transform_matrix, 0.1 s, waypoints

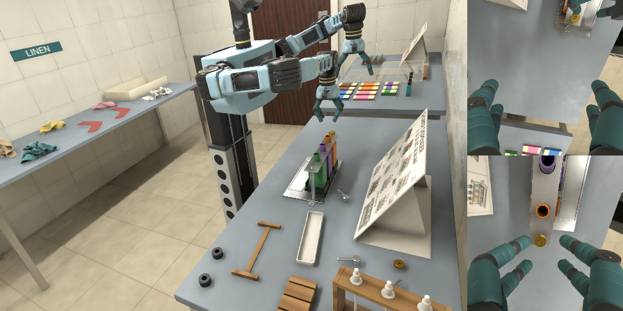R 343 105 219, 0 0 -100, -97 -26 0, 35, tips 18 -26 131, 19 26 131, -19 25 131, -19 -26 131. L 377 277 348, 0 0 -100, -93 -36 0, 112, tips 19 66 131, 19 -67 131, -19 -66 131, -19 66 131. Base. Camera 797 -954 686, -61 65 -46, 77 61 -17
right matrix: 0.258 -0.966 0.002 0.343 -0.966 -0.258 0.001 0.105 -0.001 -0.002 -1.000 0.219; gripper: 0.035; thumb: 0.018 -0.026 0.131; index: 0.019 0.026 0.131; middle: -0.019 0.025 0.131; ring: -0.019 -0.026 0.131
left matrix: 0.357 -0.934 0.003 0.377 -0.934 -0.357 0.003 0.277 -0.002 -0.004 -1.000 0.348; gripper: 0.112; thumb: 0.019 0.066 0.131; index: 0.019 -0.067 0.131; middle: -0.019 -0.066 0.131; ring: -0.019 0.066 0.131
base: 0.000 0.000 0.000

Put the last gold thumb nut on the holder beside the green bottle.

right matrix: 0.258 -0.966 0.001 0.344 -0.966 -0.258 0.001 0.105 0.000 -0.001 -1.000 0.219; gripper: 0.036; thumb: 0.019 -0.026 0.131; ring: -0.019 -0.025 0.131
left matrix: 0.359 -0.933 0.009 0.378 -0.933 -0.359 -0.013 0.278 0.015 -0.004 -1.000 0.348; gripper: 0.111; ring: -0.019 0.065 0.131
base: 0.035 -0.137 0.209
